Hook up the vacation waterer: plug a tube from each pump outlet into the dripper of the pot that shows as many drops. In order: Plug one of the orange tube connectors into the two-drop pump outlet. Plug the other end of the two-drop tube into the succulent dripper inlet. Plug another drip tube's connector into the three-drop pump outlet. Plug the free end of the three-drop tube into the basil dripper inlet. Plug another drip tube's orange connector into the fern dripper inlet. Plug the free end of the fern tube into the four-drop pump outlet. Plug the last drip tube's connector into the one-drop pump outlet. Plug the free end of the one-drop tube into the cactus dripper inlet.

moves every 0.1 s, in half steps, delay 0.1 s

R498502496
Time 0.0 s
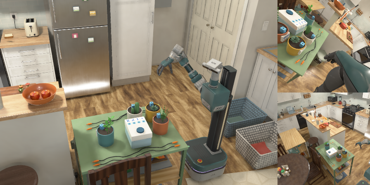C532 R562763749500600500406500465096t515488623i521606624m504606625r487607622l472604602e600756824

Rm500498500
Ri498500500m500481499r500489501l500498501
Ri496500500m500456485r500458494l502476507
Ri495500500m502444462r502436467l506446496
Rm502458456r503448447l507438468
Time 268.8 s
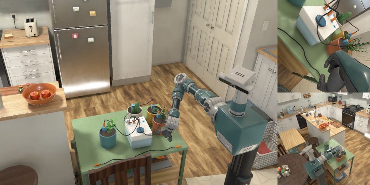C532 R560808595529596500459513591011t518528606i517565608m506543575r490540566l479539559e586723644

R569544554520518493500
R555546547516514495500
R542546536512510495500
R525544519
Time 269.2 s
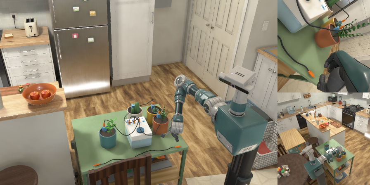C532 R574817606535593509471502596011t518528606i517565608m506543575r490540566l479539559e587727644

R512538507502502500500
R506522502
hold
hold
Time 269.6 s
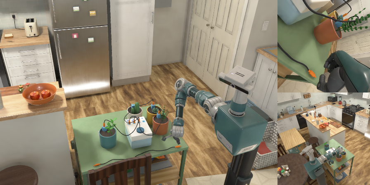C532 R576823608536593510473500596011t518528606i517565608m506543575r490540566l479539559e588731644

R506518502503500490500
R510534503507502478500
R510540503507502474500
R510540501507502476500
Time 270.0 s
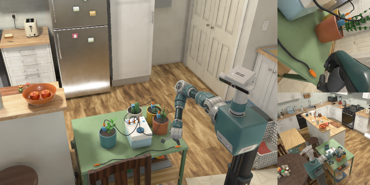C532 R577827608543589512474500597011t518528606i517565608m506543575r490540566l479539559e588736643

R512540501505502480500
R510538501505502484500
R506534500503500490500
R504530500
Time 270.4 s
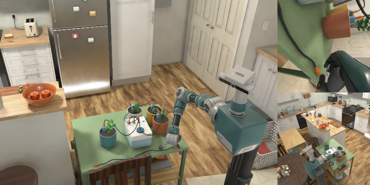C532 R579835608557581514476500597011t518528606i517565608m506543575r490540566l479539559e589747639

R504524500
R504518500
R504510500
hold
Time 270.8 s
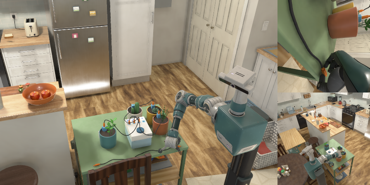C532 R579840608559580515475500597011t518528606i517565608m506543575r490540566l479539559e589752638

hold
Rt500505500i501495500
hold
hold
Ri500495500
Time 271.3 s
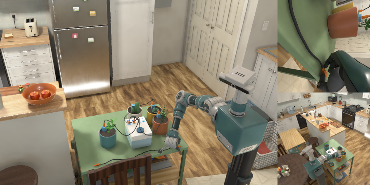C532 R579840609559580515475500597007t518531606i518563607m506543575r490540566l479539559e589751638

hold
Rt500501501i500496501
Rt500502501i500496501
Rt500503501i500496501
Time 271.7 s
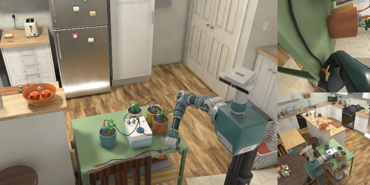C532 R579840609558580515475500597003t517534606i518560608m506543575r490540566l479539559e589751638

Rt500499500i500499500
Rt501501498i501497498m500500499r500500499
Rt501504497i501494497m500500497r500500497l500500498
Rt501507496i501493496
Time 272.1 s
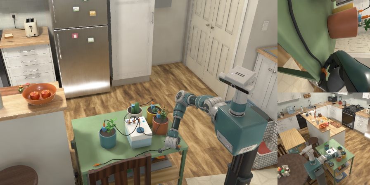C532 R579840609558580515475500597002t517534606i518559607m506543574r490540566l479539559e589751638

Rt501506497i501494497m500500497r500500497l501500497
Rt501507497i501493497m500500497r500500497
Rm500500497l501501498
Rm500500497r500500497l500500498
Rm500500497l500500498
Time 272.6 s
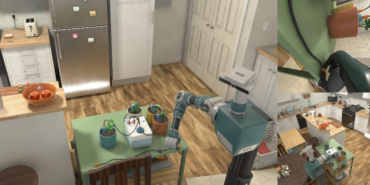C532 R579840609559580515475500597001t517535605i518558607m507543569r490540561l479540555e589751638

R504500500m500500497r500501497l500500498e491512487
R504486500e491498487
R502468500t501506498i501494498m500500497r500501498l500501498e491482487
R504454498t500503499i500497499r500501498e491472489
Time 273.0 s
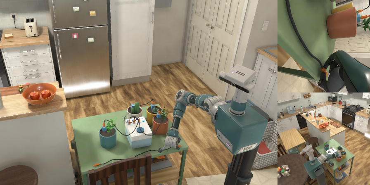C532 R579837609559580515475500597001t518535606i518558607m507543566r490540558l478540553e589750638

R504450498t500502499m500501498l500501499e490470491
R504458500m500501500r500502499e493474490
R502466502r500501500e493480486
R504478502t500504499r500501501e493488484
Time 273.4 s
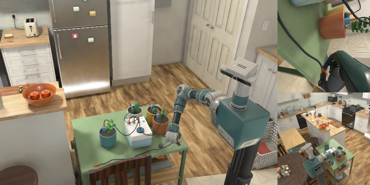C532 R579826608558580515475500597002t518534606i518558608m507544564r490542557l478541552e589738638

R504492500
hold
hold
hold
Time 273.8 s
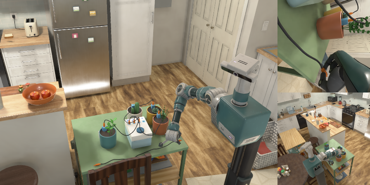C532 R579825608559580515475500597002t517535606i518558608m507544564r490542558l478541552e589736637

hold
R500494498500502506500t501505498i501495498m500500501l501500501
R496488498497504512500t501509495i502491495m500500502
R490484497495506518500t502514492i503487492m500500501
R486480497493508524500i503486492m500500499r500500499l500500499
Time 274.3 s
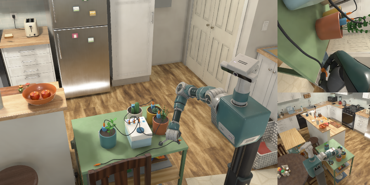C532 R578824608554583512477501597001t517535606i519558608m507544565r490542558l479541553e589733639

R484476495490510530500m500501498l500501499
R482472495490512532500m500501498r500501498
R482470493490514534500t502515492l500501499
R482472493492514534500
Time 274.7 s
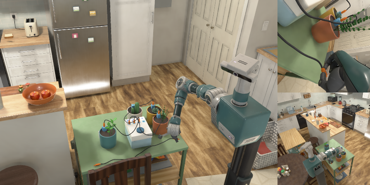C532 R572818606535593502485503599002t518535606i518557608m507545564r490543557l478542552e589722643

R480472495494514534500
R480472495494514536500
R482472495494514536500
R484474495494512532500
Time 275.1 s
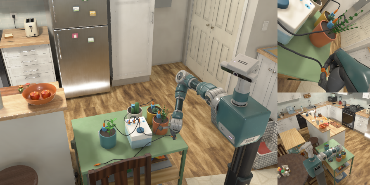C532 R566812604510599494495506600002t518535607i518558608m507545563r490543556l478542551e588712644

R488482497497510524500
R494490500499506514500
R500496500500502508500
R498498494500502506500e508536498
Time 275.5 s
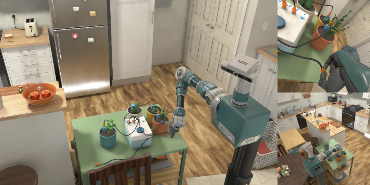C532 R563809604496600492499508600002t518535607i518558608m507545563r490543556l478542551e587709645

R498498492500504508500e528554504
R502494504502506508500e546556509
R505490518504506508500e548548507
R505490518504504508500e542540506
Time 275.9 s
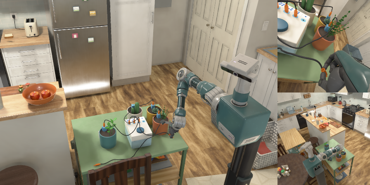C532 R562807602490599492501508600002t518535607i518558608m507545563r490543556l478542551e593713646

R503490510501504510500e534538504
R500488506499504512500e534538502
R492480504499508520500e546548503
R486474505500514530500e558560501
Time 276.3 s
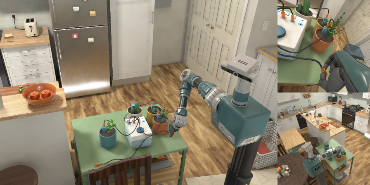C532 R561806603484598493503508600002t518535607i518557608m507545563r490543556l478542551e597715647

R484470507502516534500t502516490i503485490m500500499e560572493
R480468507502516534500t502515491i503486491e551572487
R475468509504516534500t502518489i504484489e537572480
R471466514508516535500t502517490i503484490r499500499e528574473
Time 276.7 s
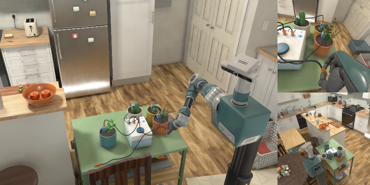C532 R554798604458591497514509599002t518535606i519557608m507545563r490543556l478542551e616729646

R469464522510518533500t502516491i503485491e520576469
R466460532514518531500t502519488i504483488e512574467
R461456548519518527500t502518489i504483489e504574462
R459456562521520523500t502519488i504482488e496574458
